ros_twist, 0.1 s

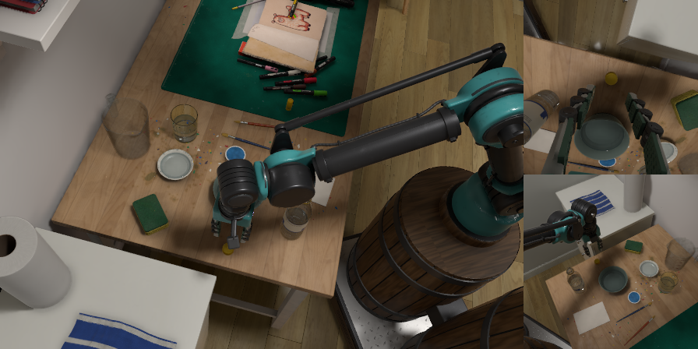R 304 678 855, 0 0 -100, 50 87 0, 52. Camera -72 840 1873, 44 -24 -87, -31 -95 11

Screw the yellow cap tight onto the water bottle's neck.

twist: {linear: {x: -0.004, y: 0.001, z: -0.107}, angular: {x: -0.01, y: 0.00, z: 0.39}}
gripper: {position: 0.052}
